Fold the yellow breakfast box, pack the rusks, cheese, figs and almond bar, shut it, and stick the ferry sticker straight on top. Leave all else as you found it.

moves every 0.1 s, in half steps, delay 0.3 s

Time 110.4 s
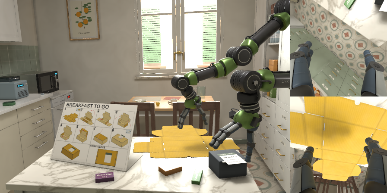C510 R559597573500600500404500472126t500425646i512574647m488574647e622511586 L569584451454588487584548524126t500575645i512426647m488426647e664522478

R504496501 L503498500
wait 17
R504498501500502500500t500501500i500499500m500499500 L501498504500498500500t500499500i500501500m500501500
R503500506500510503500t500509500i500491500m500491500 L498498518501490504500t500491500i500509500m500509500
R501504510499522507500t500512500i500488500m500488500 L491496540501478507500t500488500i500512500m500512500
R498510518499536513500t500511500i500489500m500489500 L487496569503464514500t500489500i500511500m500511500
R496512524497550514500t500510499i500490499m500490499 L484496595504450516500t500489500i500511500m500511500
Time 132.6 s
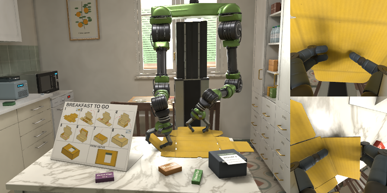C510 R509624572453588511415452521048t500468629i512532631m488533631e525565656 L577628629500600500401500514048t500533629i512468631m488468631e651565692

R496504504497500489500
R491510506490500459500
R487518507486500435500m500499500
R487522507483500421500t500497502
R489524506481500415500
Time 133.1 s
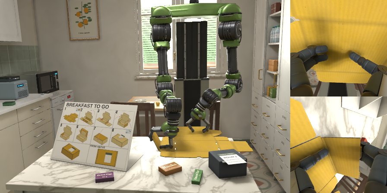C510 R509623572436575515427434518047t500468629i512532631m488533630e528564652 L577628629500600500401500514048t500533629i512468631m488468631e651565692

R490522504479500414500t500496502m500498500
R489512506479500414500t500495502
R480500506479500414500
R462484507479502416500t500495501
R445464507481502424500t500500499
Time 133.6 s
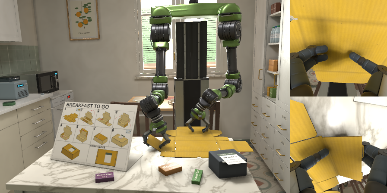C510 R508627572486599504404485523047t500469630i512532631m488533631e522565657 L577627629500600500401500514048t500533629i512468631m488468631e651565692

R449440508485502450500t500502499m500501500
R465420507493500482500t500503499
R489412503500500508500
R508418500507500524500
R524442493511508526500
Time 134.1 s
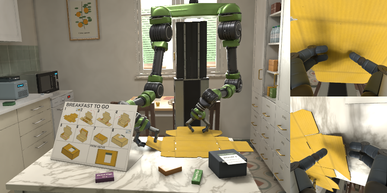C510 R501621573535593491410536523049t500466630i512532631m488532631e512563654 L577627629500600500401500514048t500533629i512468631m488468631e651565692

R534468483513516524500
R548486472517528523500
R561492462521536527500
R574492455524544530500
R579490452525548531500
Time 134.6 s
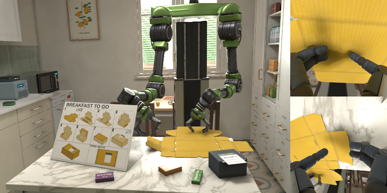C510 R503609572521598495407522529048t500467630i512532631m488532631e514564656 L577627629500600500401500514048t500533629i512468631m488468631e651565692

R582490450524548533500
R582492450524548533500
R581492448524548533500
R579492450527550533500
R579492450525550534500 L499508501
